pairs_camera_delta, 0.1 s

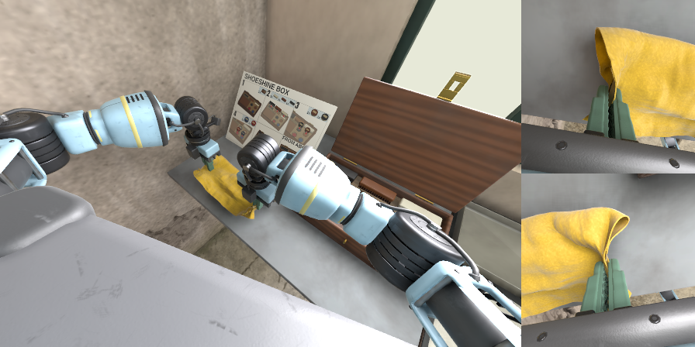R -8 91 577, -2 62 78, 75 53 -40, 4. L -177 -25 669, 3 64 77, 75 49 -44, 3. Base. Head 20 50. Camera 561, 0 -64 -77

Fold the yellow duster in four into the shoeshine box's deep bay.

R: position x=+3 y=-24 z=-21 rotation rx=-0.2 ry=+0.0 rz=+0.0 grip=-4 | L: position x=+5 y=-23 z=-22 rotation rx=-0.5 ry=+0.0 rz=+0.0 grip=+2 | base forward=+0 left=+0 turn_left=+0.0
